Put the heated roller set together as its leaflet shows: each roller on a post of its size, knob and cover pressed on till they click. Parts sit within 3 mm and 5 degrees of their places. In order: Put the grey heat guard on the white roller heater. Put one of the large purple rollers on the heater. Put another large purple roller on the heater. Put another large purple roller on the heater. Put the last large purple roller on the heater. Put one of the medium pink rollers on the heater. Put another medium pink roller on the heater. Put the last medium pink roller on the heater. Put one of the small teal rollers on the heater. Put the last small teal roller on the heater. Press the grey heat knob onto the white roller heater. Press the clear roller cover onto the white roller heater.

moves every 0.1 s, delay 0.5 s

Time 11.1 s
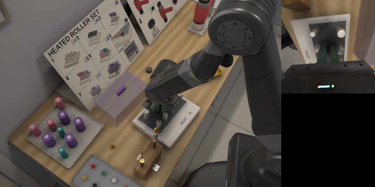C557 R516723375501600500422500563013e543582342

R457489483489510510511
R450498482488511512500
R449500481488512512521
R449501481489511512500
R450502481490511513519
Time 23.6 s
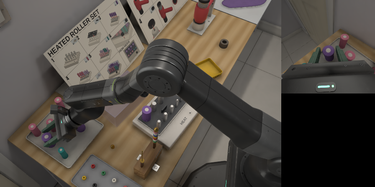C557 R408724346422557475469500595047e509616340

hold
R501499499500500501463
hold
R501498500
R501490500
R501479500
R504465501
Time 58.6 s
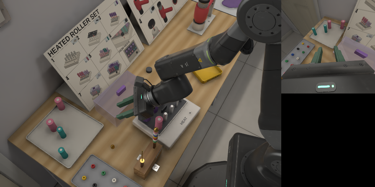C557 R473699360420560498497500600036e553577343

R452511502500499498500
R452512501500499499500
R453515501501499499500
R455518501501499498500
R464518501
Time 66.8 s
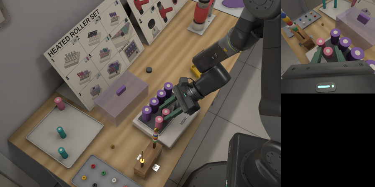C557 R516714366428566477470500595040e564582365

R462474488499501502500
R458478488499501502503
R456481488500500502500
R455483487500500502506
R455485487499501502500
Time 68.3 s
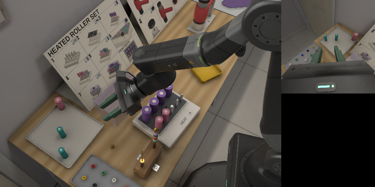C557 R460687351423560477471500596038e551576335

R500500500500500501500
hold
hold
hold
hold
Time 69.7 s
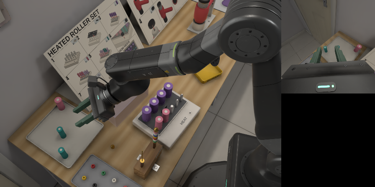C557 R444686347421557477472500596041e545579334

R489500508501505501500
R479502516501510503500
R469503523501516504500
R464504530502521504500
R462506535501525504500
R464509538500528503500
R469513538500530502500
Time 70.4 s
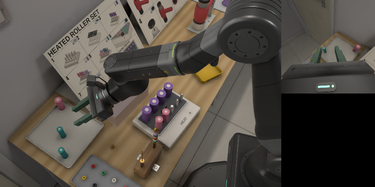C557 R441686349419556482477499597041e542581335

R476516535500530501500
R483518531498530500500
R491520525497528499500
R497521517498525498500
R501520510498521497500
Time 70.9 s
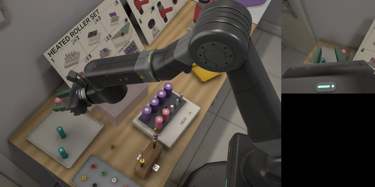C557 R421691368416551520522498598041e528591335

R503516506498515497500
R503510503498510498500
R502504501499505500500
hold
R501500500500500500500
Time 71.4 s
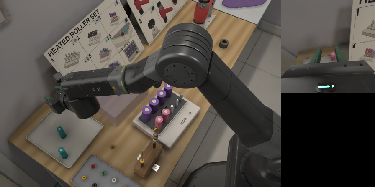C557 R414703382438554557568500574041e516604335

hold
R501499500
R501501501
R500507503
R497515506
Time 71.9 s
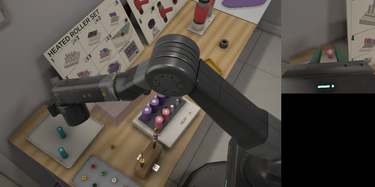C557 R415707383447557563576500565041e513607335

R495524508
R496528509
R497524507
R499518504
R499514502
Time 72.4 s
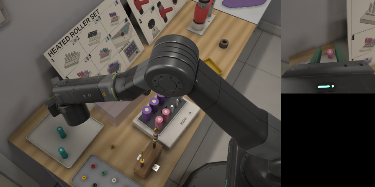C557 R415709384447557563576500565041e512610336

R500510501
hold
R501500500
R501499500
R501499500500500500460
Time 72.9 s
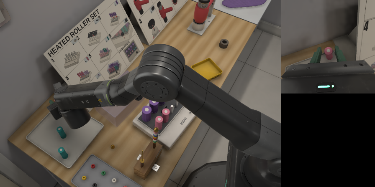C557 R412722388447557563576500565041e506619339

hold
hold
hold
hold
hold
R501496500
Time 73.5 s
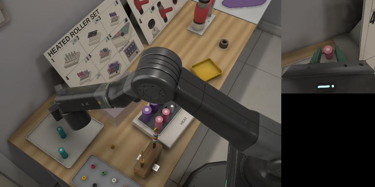C557 R412724388447557563576500565041e506620339

R501489500
R503480495
R509471486
R515466477
R519466471
R521470469
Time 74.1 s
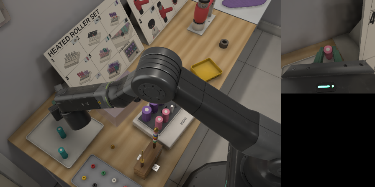C557 R412724388447557563576500565026e506620339

R521472468
R521472468
R522473467
R522475466
R522477466
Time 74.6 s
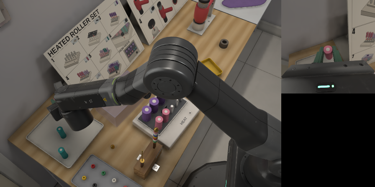C557 R418709379447557562576500565026e513606333

R519481471
R514489480
R508496488
hold
hold
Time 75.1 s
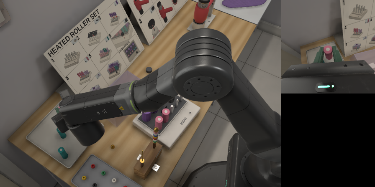C557 R429694361447557562576500565026e525591321

hold
R503496508500498501500
R505492517501496501500
R509486529501492501500
R513483538502489501500
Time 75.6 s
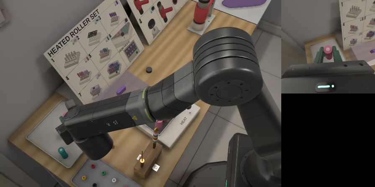C557 R436689351447557563576500565026e531585316

R519482541502488501500
R523483540503487501500
R528485537503486501500
R533488534503485500500
R538491529503485498500
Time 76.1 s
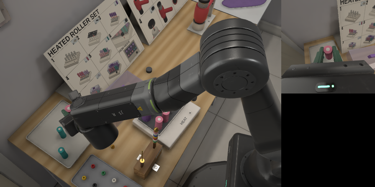C557 R438684361441556558570500571026e538581323

R542494524502485497500
R546498518502485497500
R549502513502485497500
R550504507501485497500
R550506501500485497500
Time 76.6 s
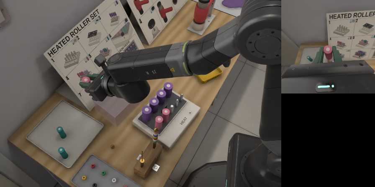C557 R451677380428552545551497586026e551575331

R550508496499486497500
R550510493498486497500
R549513489498486497500
R548515486497487498500
R546516482496488499500
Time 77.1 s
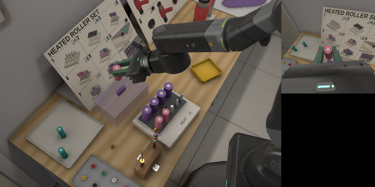C557 R477677389420555524523491597026e568570337

R544519480496488500500
R538526480496490501500
R530532482497492502500
R517529487498495501500
R507521493
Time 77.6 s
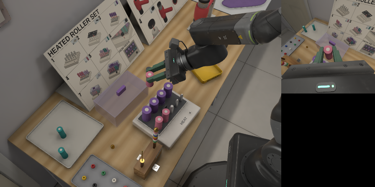C557 R504683385419559501497494600026e578568341

R502511496
hold
hold
hold
hold
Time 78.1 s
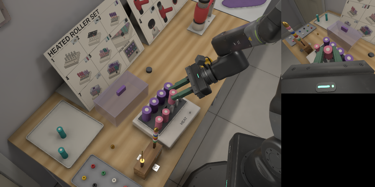C557 R523697375419557484480500598026e579573356

hold
R499500499
hold
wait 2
R500504499
R500510499
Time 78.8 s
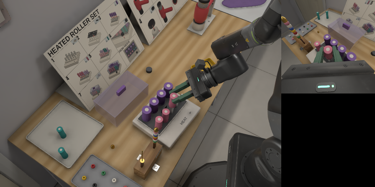C557 R523699375420557484480500598026e578575359

R500514499
R500516500
R500521499
R500524499
R500519499
R500512499
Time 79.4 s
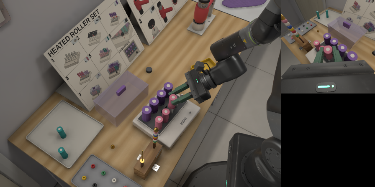C557 R523703375420557484480500598026e577577362

R500505499
hold
hold
R500501499500500499514
R500501499500500499506
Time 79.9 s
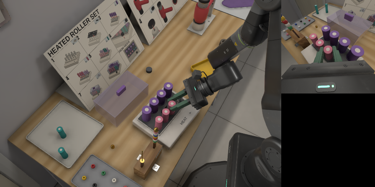C557 R523713375420557484480500598026e572585374

hold
hold
hold
hold
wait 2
R500495499
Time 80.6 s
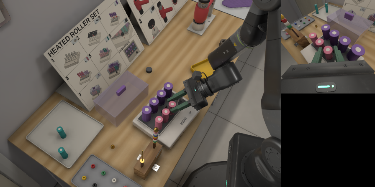C557 R523714375419557483480500598040e572586375

R500486499
R492477495
R479471490500499500500
R467473485500498500500
R458482481500497500500
R453491480
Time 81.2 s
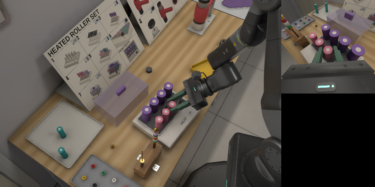C557 R523713375420557483480500598032e572586374

R452497480500498500500
R452500479500498500500
R452502479500498500500
R452504480501498500500
R453506480501498501500
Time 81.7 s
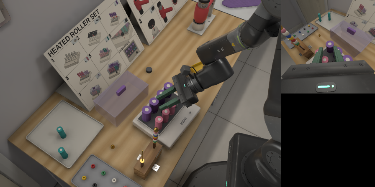C557 R506701368421558481477500597032e566576355

R453508480500498501500
R453509480500498500500
R453509480500498500500
R453510480500498500500
R454511480500498500500
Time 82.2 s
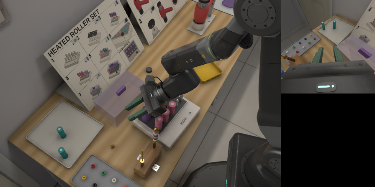C557 R482701358422558478473500596032e554579349

R454511480500498500500
R455512481500498500500
R456514482501497500500
R463513484
R475511489500499500500
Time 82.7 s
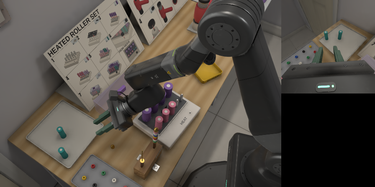C557 R455706347423558475469500595032e537587343

R487507495
R495503498
hold
hold
R502499501
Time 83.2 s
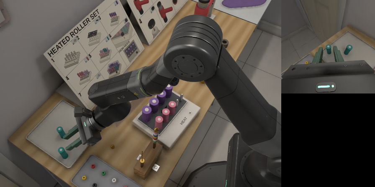C557 R429714335424559471465500594032e520600336

hold
hold
R502499501
hold
hold
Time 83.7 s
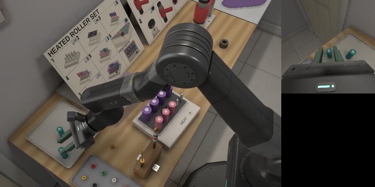C557 R426716335424559471465500594032e519601336

hold
R499503499
R497508498
R495513497
R494516497
